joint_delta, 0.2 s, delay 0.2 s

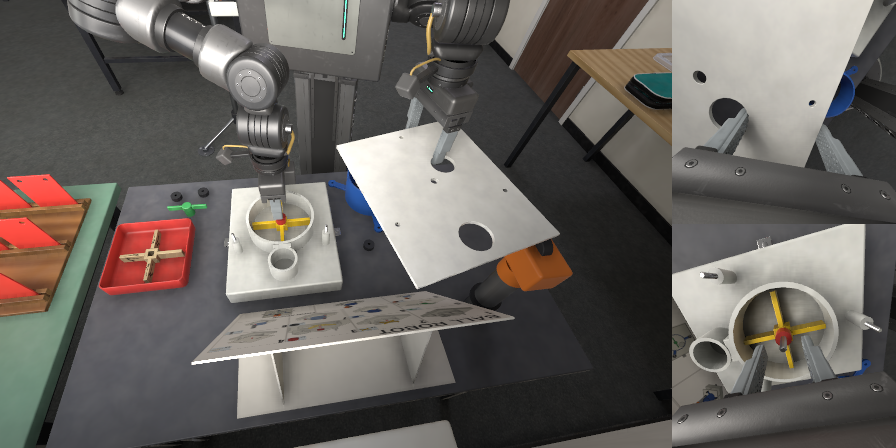R joints 102 -1 -109 91 -70 11 74, 497 -3 131, 1 0 -100, -95 -31 0, 45. L joints 138 38 -123 125 -69 29 -67, 428 275 304, -1 1 -100, -86 -52 0, 82. Torso joints 714. Base. Camera 906 170 667, -58 -5 -81, -16 99 5

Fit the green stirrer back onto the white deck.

R509596496600501476498500 L403378550535573407635490 T499 B500500500
